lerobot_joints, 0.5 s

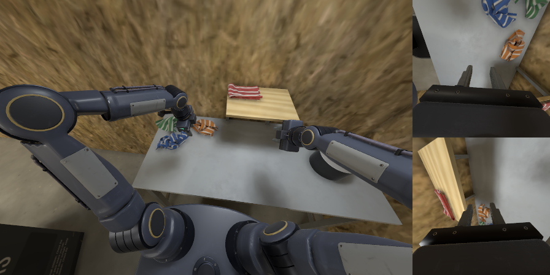R joints 54 -3 51 124 -15 17 -90, 462 -237 329, 66 12 -74, -75 -1 -67, 39. L joints 14 22 33 104 -35 54 -55, 474 147 286, 21 -12 -97, 98 1 21, 41. Torso joints 584. Base. Head 8 52. Camera 47 10 791, 61 9 -79, 14 -99 0
{"right_j1.pos": 53.8, "right_j2.pos": -3.1, "right_j3.pos": 51.1, "right_j4.pos": 123.9, "right_j5.pos": -15.3, "right_j6.pos": 16.6, "right_j7.pos": -89.5, "right_grip.pos": 36, "left_j1.pos": 13.7, "left_j2.pos": 22.4, "left_j3.pos": 33.4, "left_j4.pos": 103.6, "left_j5.pos": -35.2, "left_j6.pos": 54.0, "left_j7.pos": -55.3, "left_grip.pos": 37, "t1.pos": 584.1, "forward.pos": 0.0, "left.pos": 0.0, "turn_left.pos": 0.0, "pan.pos": 8.0, "tilt.pos": 52.0}

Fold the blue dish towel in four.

{"right_j1.pos": 53.7, "right_j2.pos": -3.1, "right_j3.pos": 51.2, "right_j4.pos": 123.9, "right_j5.pos": -15.3, "right_j6.pos": 16.7, "right_j7.pos": -89.5, "right_grip.pos": 36, "left_j1.pos": 15.4, "left_j2.pos": 22.7, "left_j3.pos": 33.0, "left_j4.pos": 104.6, "left_j5.pos": -34.1, "left_j6.pos": 54.6, "left_j7.pos": -57.1, "left_grip.pos": 37, "t1.pos": 584.1, "forward.pos": 0.0, "left.pos": -0.1, "turn_left.pos": 0.0, "pan.pos": 7.9, "tilt.pos": 51.9}
